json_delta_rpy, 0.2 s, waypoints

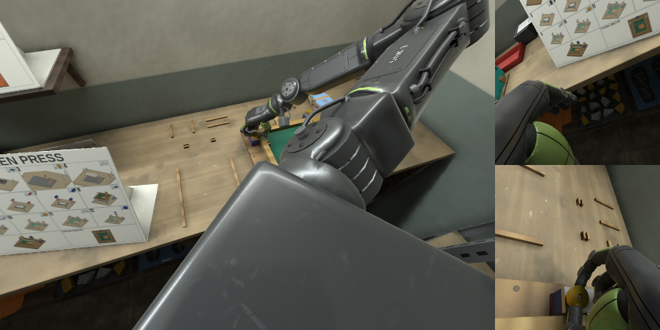R 285 -466 859, 1 1 -100, 92 39 1, 9, tips 17 30 106, 21 64 107, 7 46 61, -10 43 55, -22 43 50. L 330 357 969, 0 -1 -100, -91 42 0, 96, tips 15 12 123, 21 -106 124, 4 -106 125, -13 -107 122, -28 -104 102. Base. Head -57 57. Camera 57 -59 1382, 29 -45 -84, -84 -54 0

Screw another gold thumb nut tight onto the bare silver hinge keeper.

{"right": {"position": {"x": -0.7, "y": 1.1, "z": -0.7}, "rotation": {"roll": 0.0, "pitch": 0.1, "yaw": 0.1}, "grip": 0.00, "thumb": {"thumb_x": 0.4, "thumb_y": 3.0, "thumb_z": -1.5}, "index": {"index_x": -2.1, "index_y": -4.0, "index_z": -1.5}, "middle": {"middle_x": 0.0, "middle_y": -0.1, "middle_z": -0.1}, "ring": {"ring_x": 0.2, "ring_y": -0.1, "ring_z": 0.1}, "little": {"little_x": 0.3, "little_y": 0.3, "little_z": -0.4}}, "left": {"position": {"x": -0.1, "y": 0.0, "z": 0.0}}, "base": {"forward": -0.1, "left": 0.2, "turn_left": 0.0}, "head": {"pan": 0.0, "tilt": -0.1}}
